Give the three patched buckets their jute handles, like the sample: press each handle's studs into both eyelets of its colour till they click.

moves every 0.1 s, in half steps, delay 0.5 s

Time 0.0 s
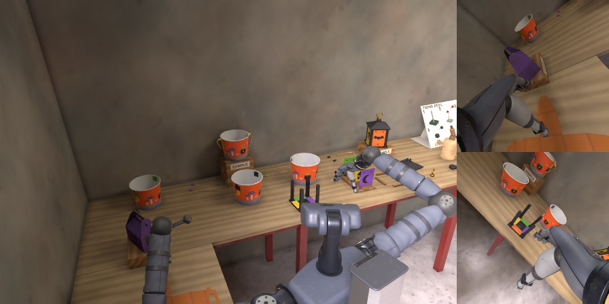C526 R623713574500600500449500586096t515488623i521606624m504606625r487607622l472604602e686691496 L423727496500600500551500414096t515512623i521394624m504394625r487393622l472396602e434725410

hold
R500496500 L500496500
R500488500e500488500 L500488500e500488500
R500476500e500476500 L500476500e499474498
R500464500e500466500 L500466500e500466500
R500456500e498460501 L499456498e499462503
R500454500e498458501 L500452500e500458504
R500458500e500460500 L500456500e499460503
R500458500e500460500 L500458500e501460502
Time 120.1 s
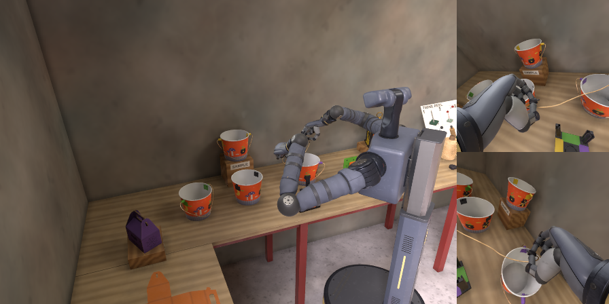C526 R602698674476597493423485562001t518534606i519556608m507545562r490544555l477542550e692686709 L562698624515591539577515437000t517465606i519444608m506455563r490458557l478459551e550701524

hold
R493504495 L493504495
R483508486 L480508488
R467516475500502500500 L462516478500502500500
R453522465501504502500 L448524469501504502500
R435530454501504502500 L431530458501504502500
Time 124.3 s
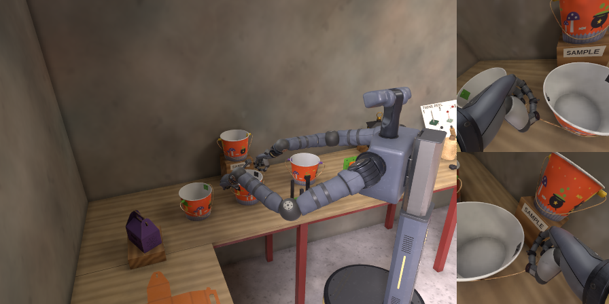C526 R532738664481598494431491572001t518534606i520556608m507545562r490544556l478542551e636699675 L492738623517592536578510438000t517465606i519444608m506455563r490458557l478459551e553711530

R492498493500504500500e492486493 L508500507500498500500e497496499
R492498491500506500500e490484490 L509500509
R493500488498508501500t503509495i501490493e489486488 L509500509500496500500
R493500488499508503500t504511494i501488492e489490488 L510500510500496500500
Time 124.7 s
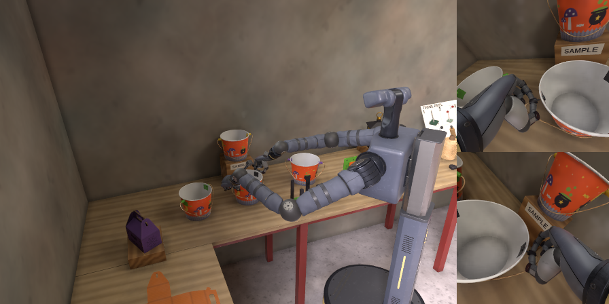C526 R530740663481598495431490571001t518534606i520556608m507545562r490544556l478542551e634699673 L493740625517592536578510439000t517465606i519444608m506455563r490458557l478459551e553712530

Rt504513493i501487491 L510500510
R495500487500500500500t505515492i502485490 L509502509
Rt505516491i501484489
Rt505517491i502483489
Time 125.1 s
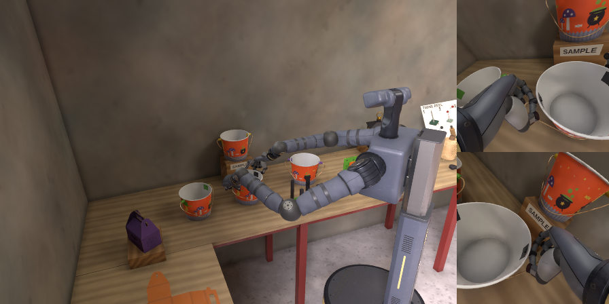C526 R529740662481598495433490573001t517534606i520556608m507545562r490544556l478542551e632697671 L494740626516592536579510439000t516465605i519444608m506455563r490458557l478459551e553711530

Rt505517491
R494500490498502501500 L509502509499498498500
R493500488498510501500e488482486 L511502512501494497500t506483490i504519487r499499499l500499500
R491500484498516501500e480478477 L513502515502490499500
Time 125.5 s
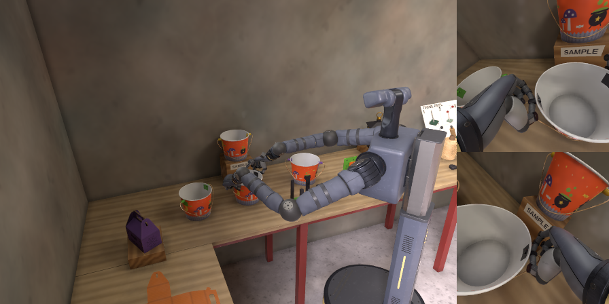C526 R528740662480598496436490576001t516535606i520556607m507545562r490544556l478542551e631696670 L495740627515592537580510441000t514465605i519444608m506455563r490458557l478459551e553711530

R490498483498520501500e477490467 L515502515502488499500
R490500478498518501500e478496464 L516502516502488499500
R491500480498514501500 L516500516502490499500
R493498479499508503500t503516491 L516500516500494500500
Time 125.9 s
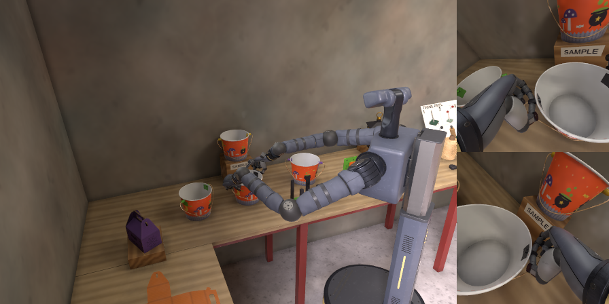C526 R528740661480598496437490577000t517535605i519556608m507545562r490544556l478542551e631696670 L495740626515592537581510442000t514465605i519444608m506455563r490458557l478459551e553711530

hold
R494500481500498500500
hold
hold
